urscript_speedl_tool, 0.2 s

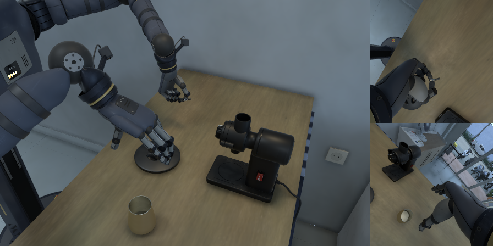R -86 431 465, 0 100 0, 99 0 -16, 96, tips 15 -12 123, 21 106 124, 4 106 125, -13 107 122, -28 104 102. L 10 601 895, 59 69 -42, 48 -72 -50, 0, tips 18 -35 106, 19 -55 108, 6 -45 63, -10 -43 56, -22 -42 51. Base. Camera 717, 1 61 79, 100 -1 0

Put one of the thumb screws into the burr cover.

speedl(in_tool([0.000, 0.000, 0.000, 0.00, 0.00, 0.00]), a=5) # right
rq_move(0) # right
set_thumb([0.000, 0.000, 0.000]) # right
set_index([0.000, 0.000, 0.000]) # right
set_middle([0.000, 0.000, 0.000]) # right
set_ring([0.000, 0.000, 0.000]) # right
set_little([0.000, 0.000, 0.000]) # right
speedl(in_tool([-0.062, 0.118, 0.068, -0.60, -0.35, 0.09]), a=5) # left
rq_move(254) # left
set_thumb([0.000, -0.011, -0.005]) # left
set_index([0.005, 0.010, -0.005]) # left
set_middle([0.000, 0.000, 0.000]) # left
set_ring([0.000, 0.000, 0.000]) # left
set_little([0.000, 0.000, 0.000]) # left
set_base([0.000, 0.000, 0.00])
